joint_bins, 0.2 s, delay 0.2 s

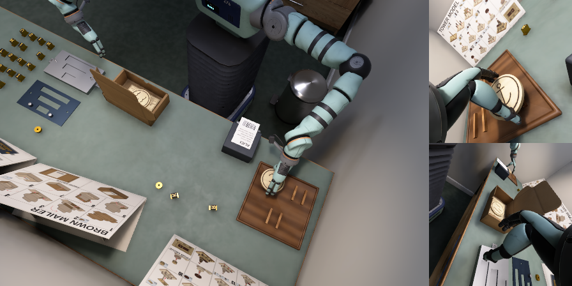R joints 57 77 -33 94 140 -89 -25, 517 -296 129, 0 0 -100, 22 98 0, 62, tips 12 2 105, 17 77 106, 3 76 105. L joints 34 103 -44 98 80 -39 57, 504 543 45, 2 0 -100, -95 -32 -2, 81, tips 13 8 104, 19 -98 100, 3 -90 104. Torso joints 175. Base. Camera 860 437 1022, -32 -15 -93, -59 80 8

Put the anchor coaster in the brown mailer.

128 128 128 128 128 128 128 195 128 128 128 128 128 128 128 128 128 132 139 131 132 145 122 121 237 128 128 128 128 128 128 128 128 128 128 128 128 128
